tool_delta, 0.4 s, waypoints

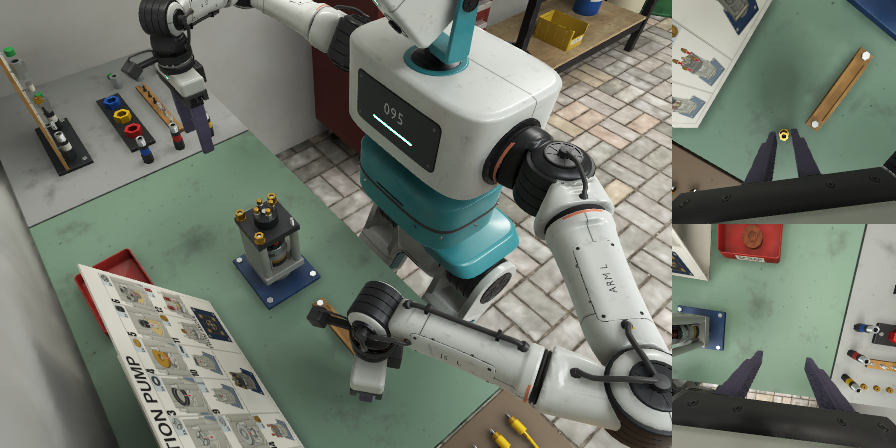R -306 623 784, 0 100 0, -60 0 80, 77. L 45 785 302, 0 100 0, 18 0 98, 27. Base. Camera 815, -1 76 65, 100 1 0

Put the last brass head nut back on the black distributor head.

R500500500 L499500512500500500500 B500500500
